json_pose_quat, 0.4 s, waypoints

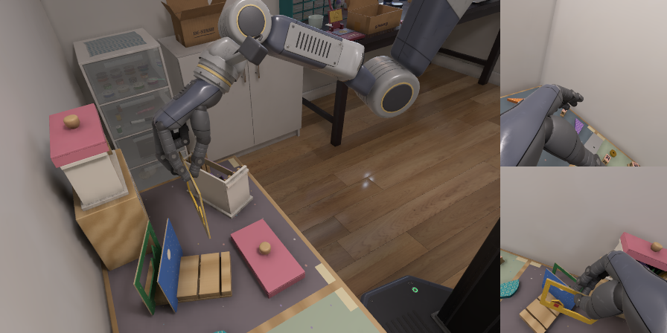R 598 -193 208, 13 31 -94, 99 3 15, 0, tips 15 39 124, 24 51 125, 7 52 125, -10 40 59, -21 41 54. L 430 323 271, 80 -33 -50, -44 -89 -13, 96, tips 15 12 123, 21 -106 124, 4 -106 125, -13 -107 122, -28 -104 102. Base. Camera 611 196 511, -22 -74 -63, -94 34 -8
{"right": {"position": [0.598, -0.193, 0.208], "rotation": [0.060, -0.677, -0.716, -0.159], "gripper": 0.000, "thumb": [0.015, 0.039, 0.124], "index": [0.024, 0.051, 0.125], "middle": [0.007, 0.052, 0.125], "ring": [-0.010, 0.040, 0.059], "little": [-0.021, 0.041, 0.054]}, "left": {"position": [0.430, 0.323, 0.271], "rotation": [0.059, 0.836, -0.230, 0.495], "gripper": 0.096, "thumb": [0.015, 0.012, 0.123], "index": [0.021, -0.106, 0.124], "middle": [0.004, -0.106, 0.125], "ring": [-0.013, -0.107, 0.122], "little": [-0.028, -0.104, 0.102]}, "base": [0.000, 0.000, 0.000]}

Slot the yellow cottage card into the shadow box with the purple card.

{"right": {"position": [0.559, -0.272, 0.242], "rotation": [0.107, -0.583, -0.791, -0.148], "thumb": [0.016, 0.051, 0.119], "index": [0.022, 0.045, 0.123], "middle": [0.005, 0.045, 0.121], "ring": [-0.010, 0.041, 0.057], "little": [-0.021, 0.042, 0.051]}, "left": {"position": [0.430, 0.322, 0.271]}}
